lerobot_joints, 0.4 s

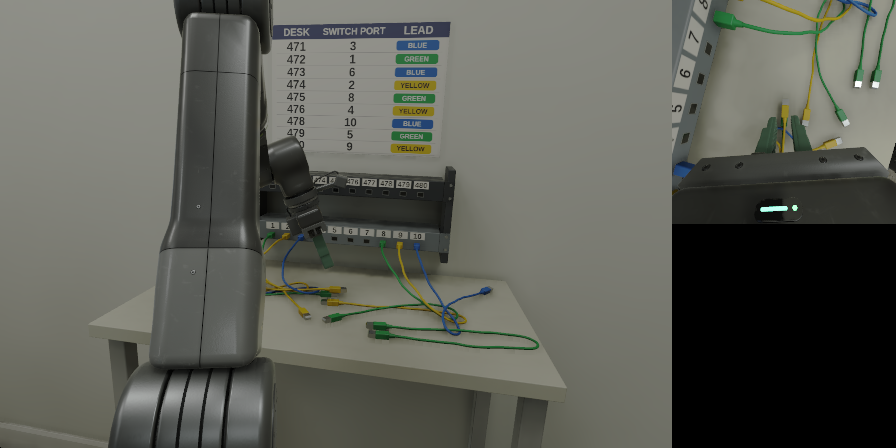R joints -37 34 84 -25 63 99, 553 189 882, 24 -30 -93, -77 -64 1, 20. Torso joints 312. Base. Camera -145 -244 1144, 84 50 -22, 51 -86 3
{"j1.pos": -36.7, "j2.pos": 33.6, "j3.pos": 84.4, "j4.pos": -25.0, "j5.pos": 63.5, "j6.pos": 98.7, "grip.pos": 18, "t1.pos": 312.5, "forward.pos": 0.0, "left.pos": 0.0, "turn_left.pos": 0.0}

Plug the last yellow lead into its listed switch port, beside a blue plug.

{"j1.pos": -38.6, "j2.pos": 36.6, "j3.pos": 84.1, "j4.pos": -30.6, "j5.pos": 66.1, "j6.pos": 111.0, "grip.pos": 18, "t1.pos": 312.5, "forward.pos": 0.1, "left.pos": 0.0, "turn_left.pos": 0.0}
